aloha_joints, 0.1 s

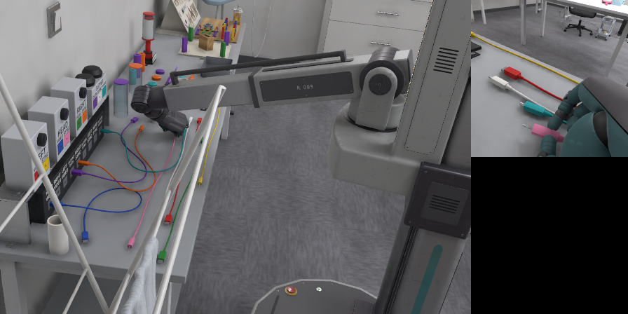R joints 3 71 266 -40 -95 166, 702 -188 12, 22 -45 -87, -90 -44 1, 0, tips 17 37 104, 19 57 103, 7 31 73, -8 28 66, -17 31 57. Torso joints 701. Base. Camera 61 1417 874, 22 -85 -48, -95 -30 10
[0.054, 1.237, 0.266, -0.702, -1.660, 2.898, 0.00, 0.017, 0.037, 0.104, 0.019, 0.057, 0.103, 0.007, 0.031, 0.073, -0.008, 0.028, 0.066, -0.017, 0.031, 0.057, 0.701, 0.000, 0.000, 0.000]

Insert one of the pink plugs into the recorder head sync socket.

[0.054, 1.241, 0.265, -0.703, -1.663, 2.895, 0.00, 0.019, 0.044, 0.099, 0.021, 0.050, 0.099, 0.007, 0.031, 0.071, -0.008, 0.028, 0.063, -0.017, 0.031, 0.056, 0.701, 0.000, 0.000, 0.000]
